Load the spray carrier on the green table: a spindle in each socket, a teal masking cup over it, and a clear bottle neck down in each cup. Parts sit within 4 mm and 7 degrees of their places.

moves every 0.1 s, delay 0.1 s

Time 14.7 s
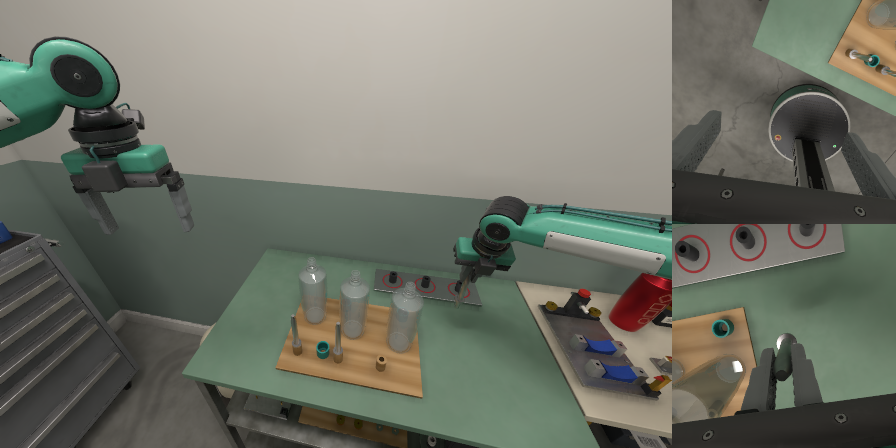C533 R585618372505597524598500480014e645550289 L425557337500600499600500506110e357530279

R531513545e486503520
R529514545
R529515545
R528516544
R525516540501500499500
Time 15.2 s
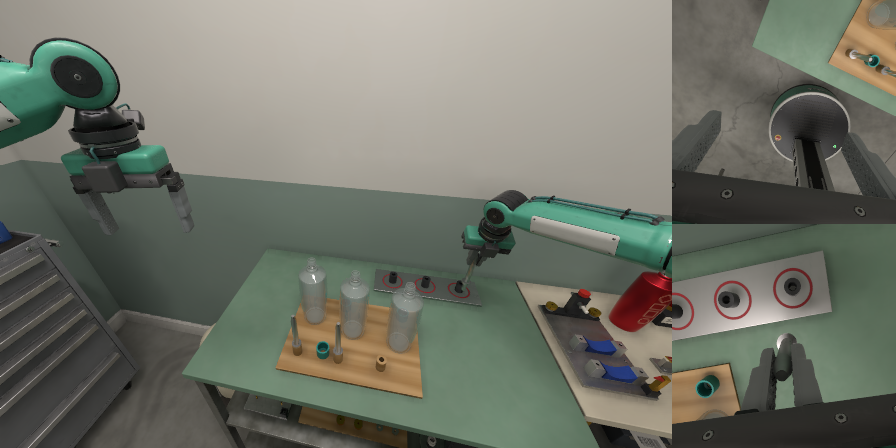C533 R601625396505597524598500480014e639553298 L425557337500600499600500506110e357531279

R520515533
R514512523
R508509515
R502505506
hold
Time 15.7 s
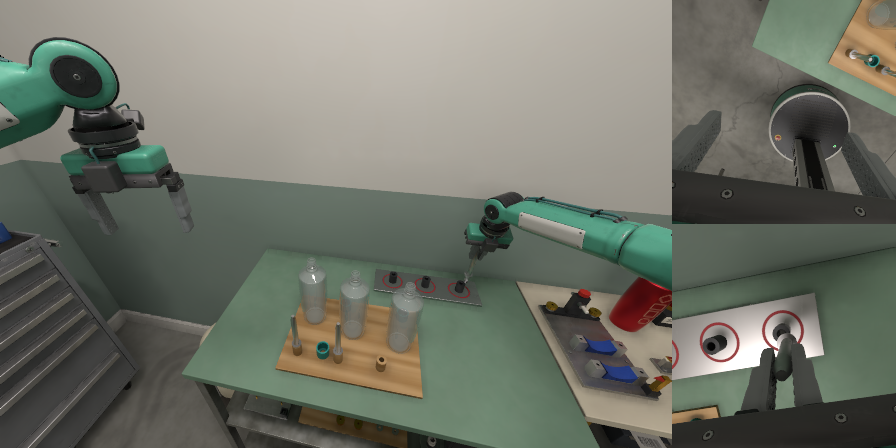C533 R610633410505597525598500480014e631558306 L425557336500600499600500506110e357530279

hold
hold
R500498499
hold
R498498500
R496496501
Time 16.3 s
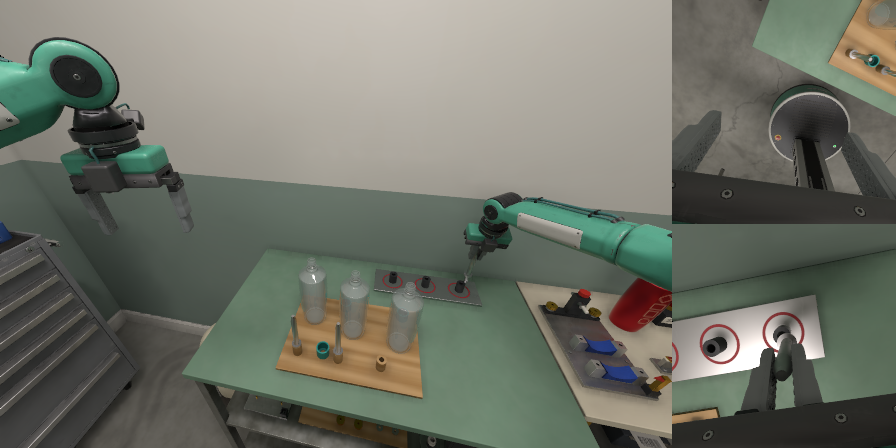C533 R609633410505597525598500480014e630559307 L425557337500600499600500506110e357530279

R495495502499500500500e491498508
R495494503e491496507
R496497502
R498502500
R500507498 L500500498
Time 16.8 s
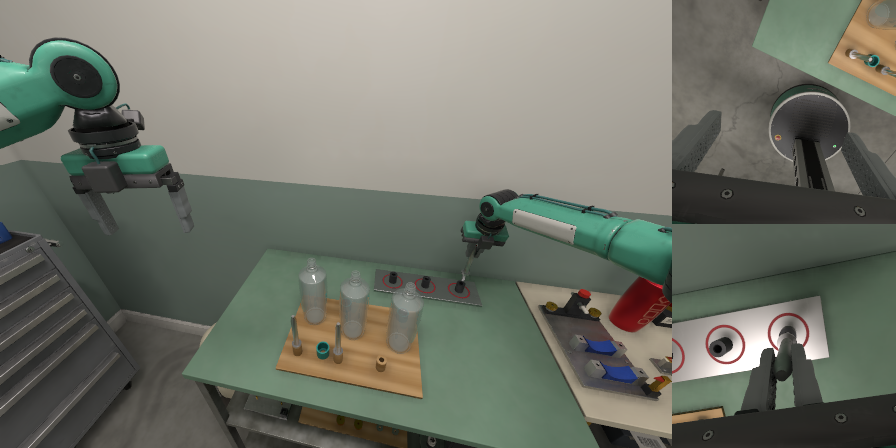C533 R608632412505597524598500480014e628558309 L425557337500600499600500506110e357531279

R500506499
R500506499
R500506499
R500507498
R499509498
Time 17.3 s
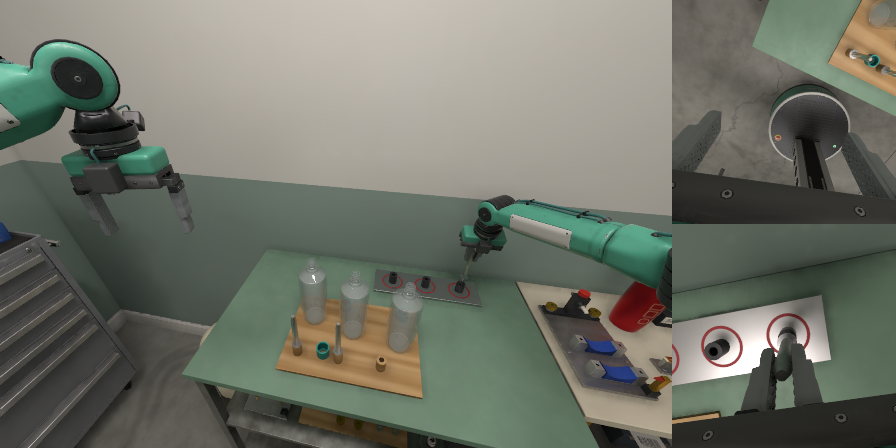C533 R608636412505597524598500480014e628560309 L425558336500600499600500506110e357531279

R500512498
R500512498
R500510498
R499507498
R499504498
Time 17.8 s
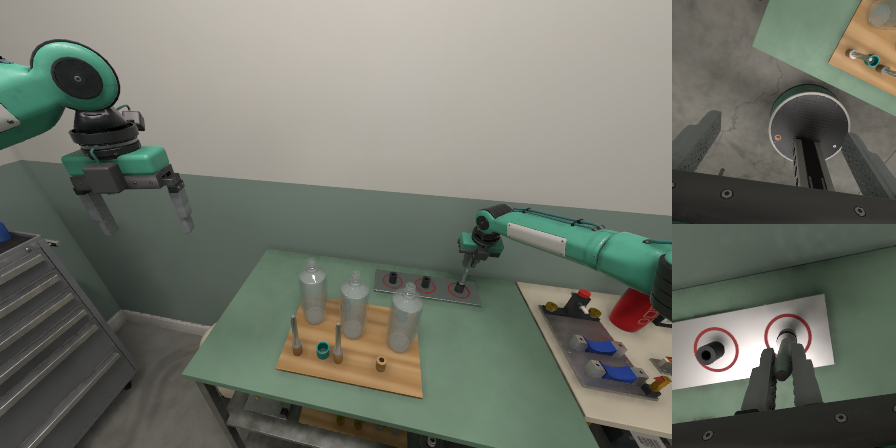C533 R608643411505597524598500480014e627563310 L425557336500600499600500506110e357531279

hold
R500499499
hold
hold
R500500498500500500530
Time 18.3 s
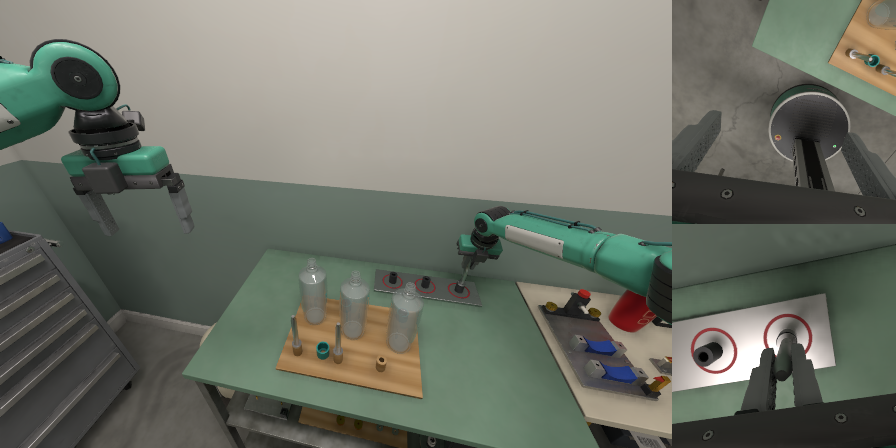C533 R608644412505597524598500480014e627564310 L425557337500600499600500506110e357531279

hold
R500499499
hold
hold
hold
R500495499
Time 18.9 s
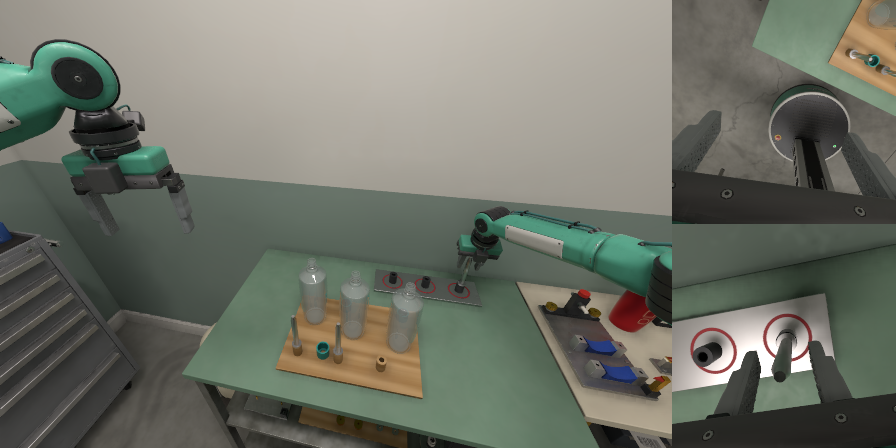C533 R608644411505597524598500480044e627564310 L425558337500600499600500506110e357531279

R500488498
R499478498e500489501
R497468497
R492460493
R484457486
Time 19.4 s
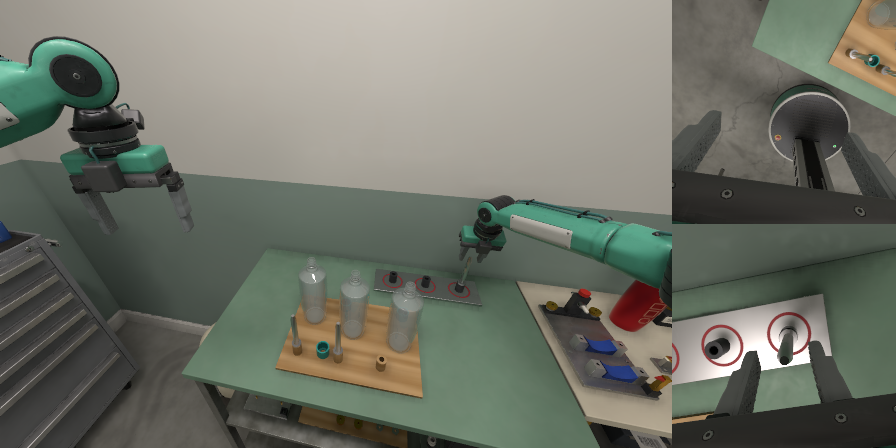C533 R607634411505597524598500480044e628559309 L425557337500600499600500506110e357530279

R475459479500499500500
R467467473e508481490
R463475469500498500500
R460481467
R458485466499498500500
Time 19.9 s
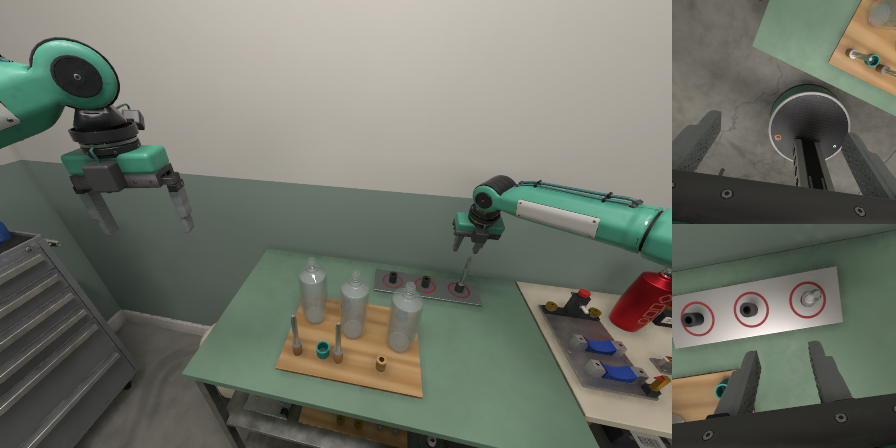C533 R592617399505597525598500482044e633550304 L425557337500600499600500506110e357530279

R457488467500498501500e500490498
R457488467500498501500
R457487467500498500500
R456486469499497500500
R456486471
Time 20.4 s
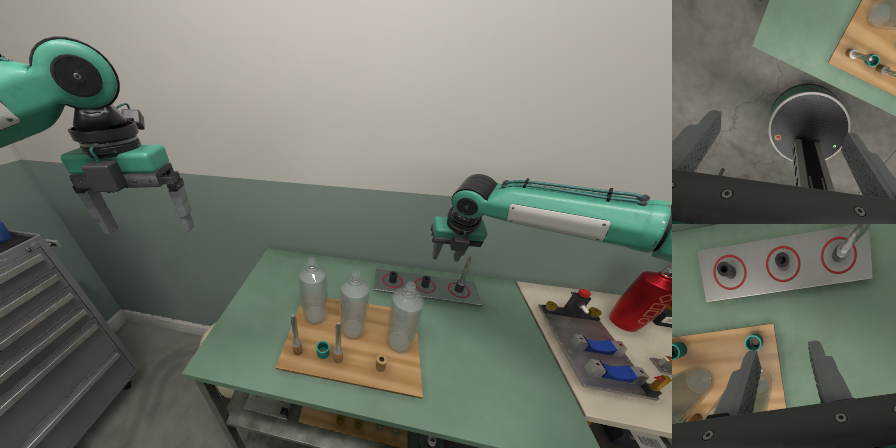C533 R570610382504597525599499485044e634545302 L425557337500600499600500506110e357530279

R454486472500498501500e485488512
R453488473500498501500
R452494474500498500500
R451500476500498500500
R452507478500498500500
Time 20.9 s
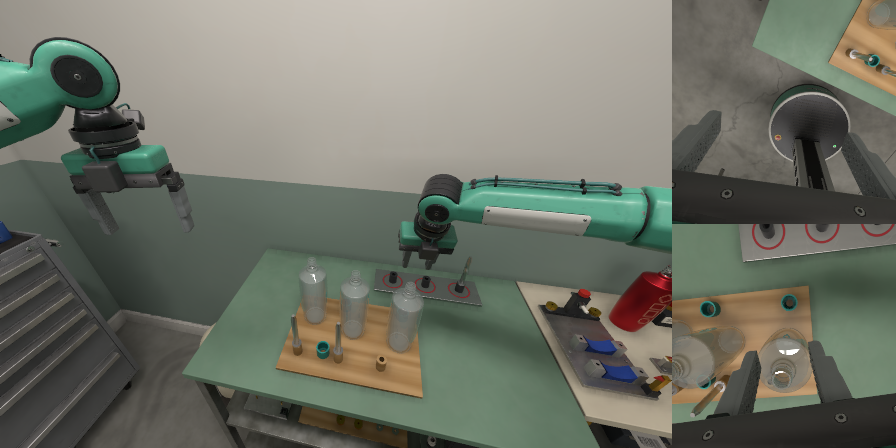C533 R546606368503597525599499489044e627540308 L425557337500600499600500506110e358530279

R452513478500498501500e469500523
R453518479500498501500e467502523
R454521480500498500500e463505524
R455524480499498500500e463508523
R456525480
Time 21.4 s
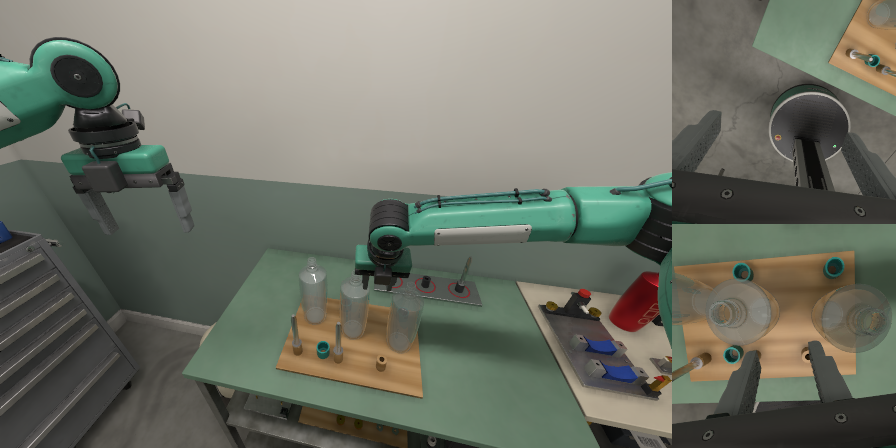C533 R522614358503597526600499492044e611540319 L425557337500600499600500506110e358530279

R461524483
R466523484
R475519488
R483515492
R492508496
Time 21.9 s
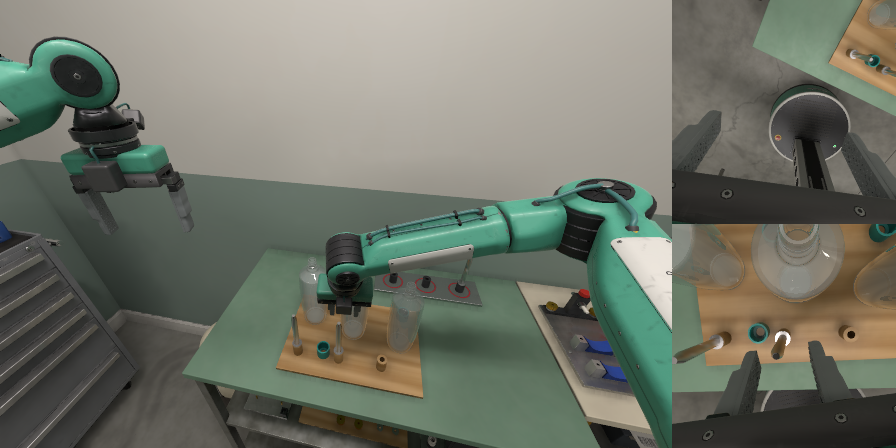C533 R504626350503597525600499493044e594546328 L425557337500600499600500506110e358530279

R498503497
hold
R501499499
hold
R500502499
R500507499
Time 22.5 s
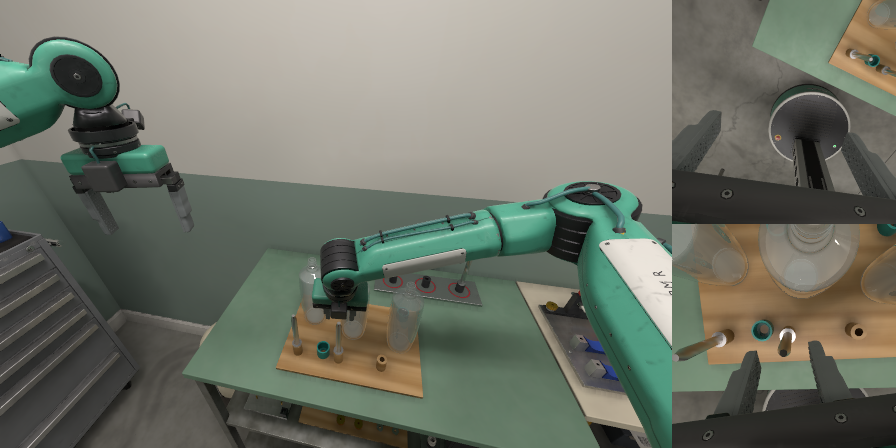C533 R502628350502597525600500493044e591548329 L425557337500600499600500506110e358530279

R501514500
R501522500
R500526500
R500526500e494514503
R501521499
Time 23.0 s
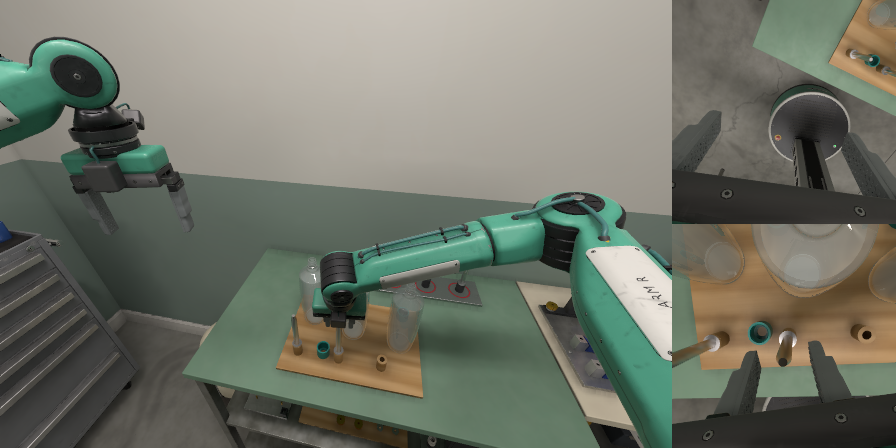C533 R502637350502597525600499493044e590553330 L425557337500600499600500506110e358530279

R501515498
R501509498
hold
hold
hold
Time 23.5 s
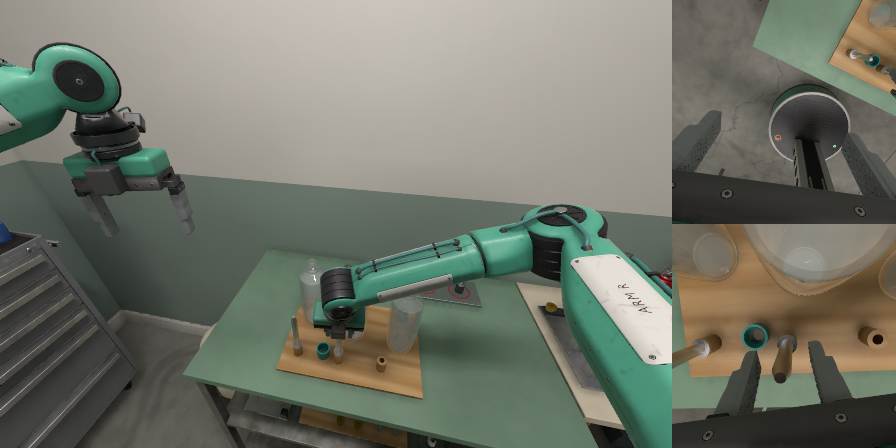C533 R502645350502597525600500493044e588558331 L425558337500600499600500506110e358531279

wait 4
R501499499500500500460
R500499499500500500460
R500499499500500500468
R501498499
R501492499
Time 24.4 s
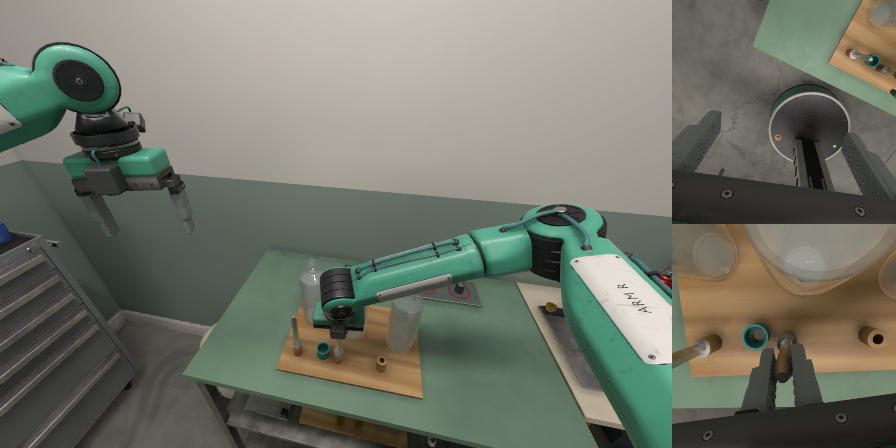C533 R502645350502597525600499493014e588558331 L425558337500600499600500506110e358531279

R501483499
R501470499
R504459499
R512453500
R523451502e526471487
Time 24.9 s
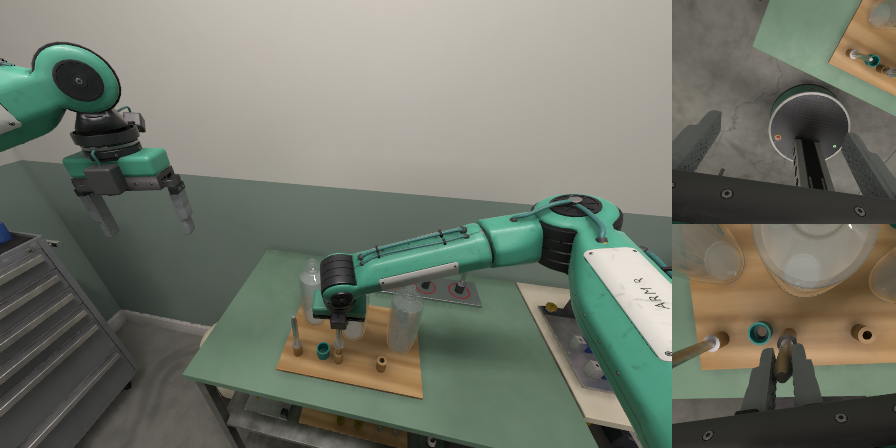C533 R503634350502597525600499493014e591552330 L425558337500600499600500506110e358531279

R531452505e533472483
R536454508e535478481
R538456513e535482480
R538461517e532486480
R537465525501500500500e527490482
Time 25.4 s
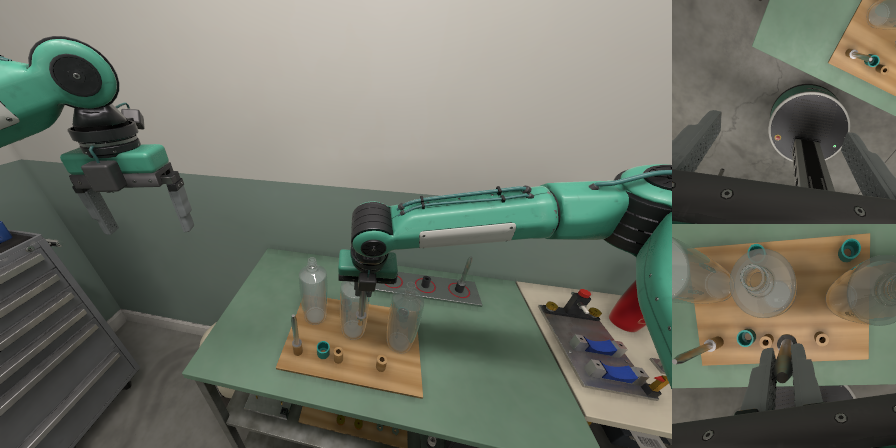C533 R517609354502597525600500493014e607538321 L425557337500600499600500506110e358530279

R536470532e520494486
R535479538e515499490
R534489542e509504495
R534499544e507509498
R534508543e505512500
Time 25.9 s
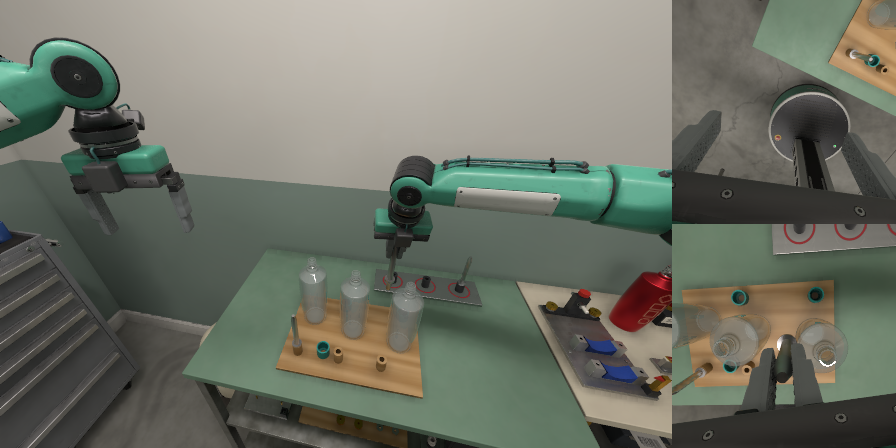C533 R536597371502597525600500493014e618536314 L425557337500600499600500506110e358531279

R535516541e502513502
R535520539
R535524536
R535526534
R536529533
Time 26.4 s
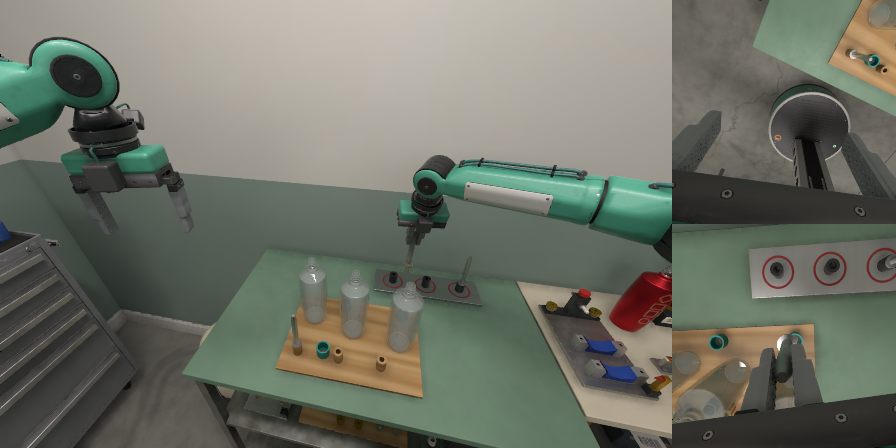C533 R553605393501597525600500493014e620543314 L425557337500600499600500506110e357530279

R535530532
R535532530501500499500
R533531529e490518509
R529529525e489517509
R524526520e488517510
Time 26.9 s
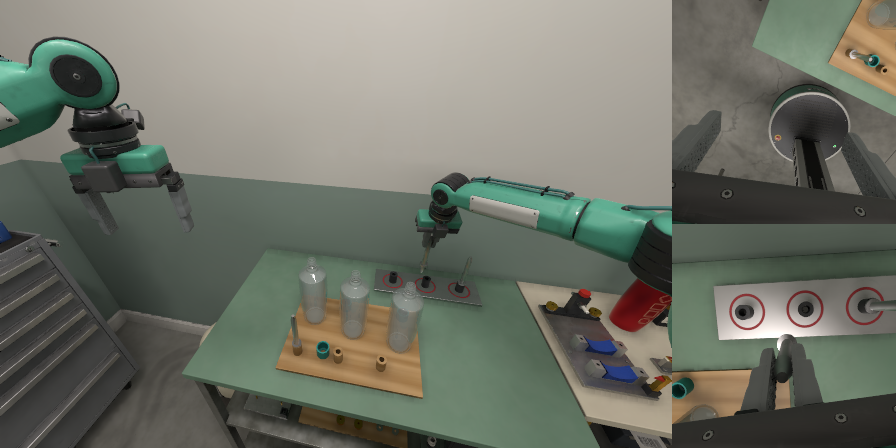C533 R572621410502597525600500493014e619553316 L425557336500600499600500506110e357530279

R517521513
R510515508
R504506503
R501501500
hold
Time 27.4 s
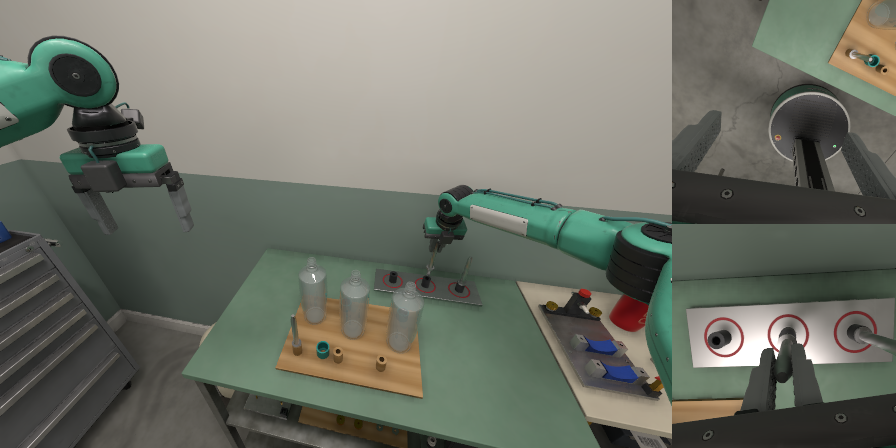C533 R580631417502597525600500493014e616558318 L425557336500600499600500506110e357530279

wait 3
R499498499
hold
R499498498
hold
hold
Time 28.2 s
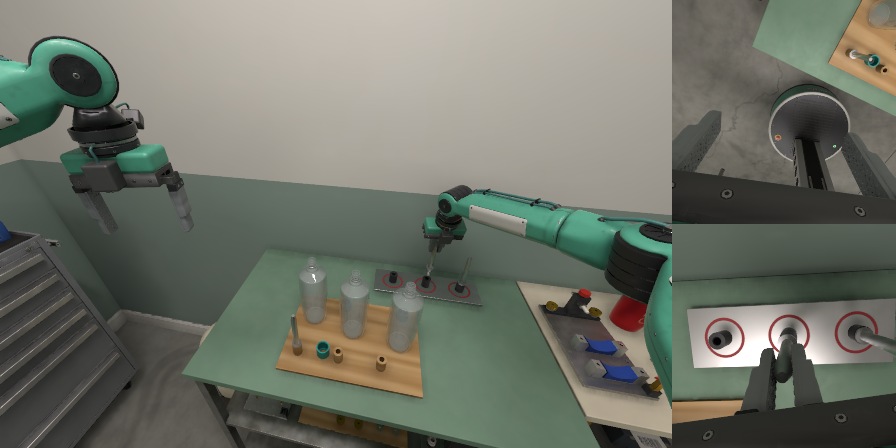C533 R579631417502597525600500493014e616559318 L425557336500600499600500506110e357530279

hold
R500501499
R500504499499500500500
R500506499
R500506499
R499506499
